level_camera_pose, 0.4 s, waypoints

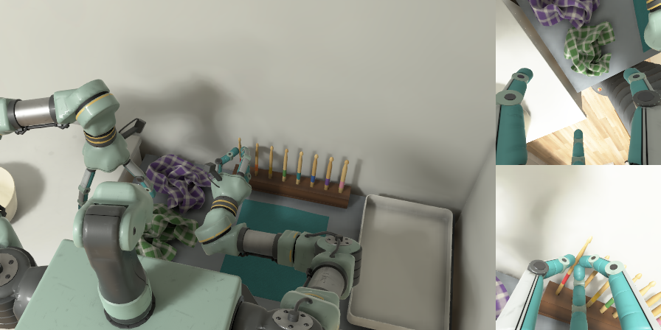R -11 1083 959, 23 -4 97, 97 0 -23, 6, tips 0 -14 147, 9 5 145, -6 5 146. L -280 990 787, 0 100 0, 97 0 -24, 142, tips 0 82 147, 71 -41 147, -71 -41 147. Camera 1205, 0 76 65, 100 0 0
R497771490523496597597500477006t500500500i500500500m500500500 L430747447500600500597500476142t500500500i500500500m500500500

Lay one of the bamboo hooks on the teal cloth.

R497761489526499597597503474000t500502499i499499500m500498499 L430748447
